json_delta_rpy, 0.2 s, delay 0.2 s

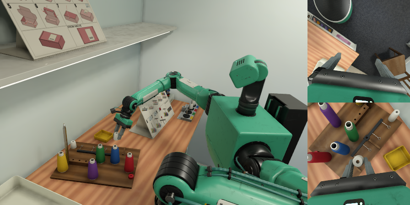R 601 -317 122, 32 27 -91, 65 -76 1, 32. L 433 488 385, 0 0 -100, 0 100 0, 110. Base. Camera 515 779 881, -9 -90 -43, -99 6 8

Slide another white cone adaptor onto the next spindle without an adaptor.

{"right": {"position": {"x": -46.0, "y": -12.1, "z": 4.6}, "grip": 0.21}}
